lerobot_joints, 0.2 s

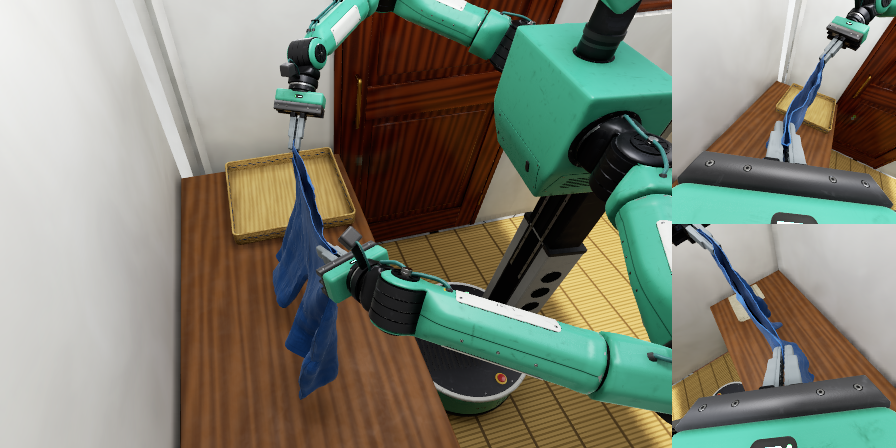R joints 107 33 -107 90 123 -40 151, 690 -22 1372, 23 68 -70, 95 -31 1, 3. L joints 88 70 -89 98 -39 43 -60, 652 299 1372, 41 -81 -42, -89 -45 0, 4. Torso joints 907. Base. Camera 692 741 1944, -9 -66 -75, -99 12 1
{"right_j1.pos": 106.7, "right_j2.pos": 32.8, "right_j3.pos": -106.6, "right_j4.pos": 89.6, "right_j5.pos": 123.5, "right_j6.pos": -40.1, "right_j7.pos": 151.4, "right_grip.pos": 3, "left_j1.pos": 88.5, "left_j2.pos": 70.4, "left_j3.pos": -88.6, "left_j4.pos": 98.0, "left_j5.pos": -39.0, "left_j6.pos": 42.5, "left_j7.pos": -59.7, "left_grip.pos": 4, "t1.pos": 906.9, "forward.pos": 0.0, "left.pos": 0.0, "turn_left.pos": 0.0}

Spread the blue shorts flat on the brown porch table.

{"right_j1.pos": 105.0, "right_j2.pos": 28.6, "right_j3.pos": -102.8, "right_j4.pos": 78.9, "right_j5.pos": 126.6, "right_j6.pos": -46.5, "right_j7.pos": 146.5, "right_grip.pos": 3, "left_j1.pos": 89.9, "left_j2.pos": 65.0, "left_j3.pos": -87.1, "left_j4.pos": 89.1, "left_j5.pos": -38.7, "left_j6.pos": 47.4, "left_j7.pos": -59.2, "left_grip.pos": 0, "t1.pos": 907.1, "forward.pos": -2.1, "left.pos": -0.2, "turn_left.pos": 0.0}
